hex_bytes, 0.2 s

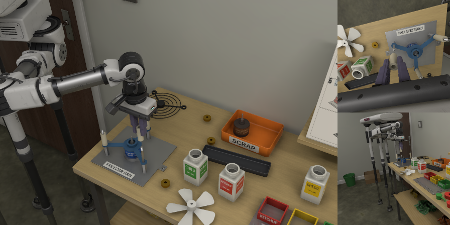R -125 806 883, 0 100 -1, -85 1 53, 17. Base. Camera 998, -3 64 76, 100 5 0

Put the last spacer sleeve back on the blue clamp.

800800800800800800E58800800800
